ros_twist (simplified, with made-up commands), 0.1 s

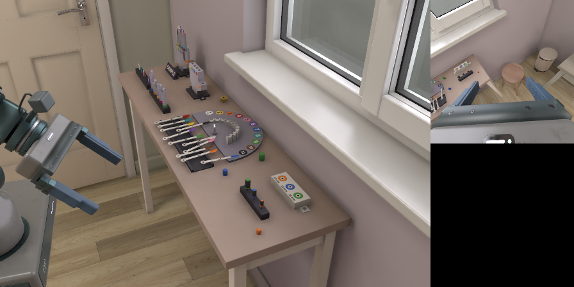R 349 -202 337, 73 -21 -65, -36 -92 -11, 105. Camera 419 -785 772, 17 82 -55, 98 -22 -3

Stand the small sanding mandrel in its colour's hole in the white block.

twist: {linear: {x: 0.150, y: 0.102, z: -0.085}, angular: {x: -0.03, y: 0.08, z: 0.19}}
gripper: {position: 0.065}
